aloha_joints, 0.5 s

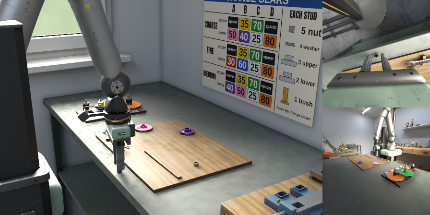R joints 84 19 -11 145 12 17 -4, 20 -295 31, 0 0 -100, 98 -20 0, 27. Torso joints 511. Base. Camera -875 54 506, 84 -45 -32, -48 -88 -1
[1.464, 0.334, -0.187, 2.527, 0.208, 0.295, -0.070, 0.25, 0.511, 0.000, 0.000, 0.000]

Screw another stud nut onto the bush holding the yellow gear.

[1.492, 0.384, -0.154, 2.527, 0.236, 0.244, -0.095, 0.25, 0.511, 0.000, 0.000, 0.000]
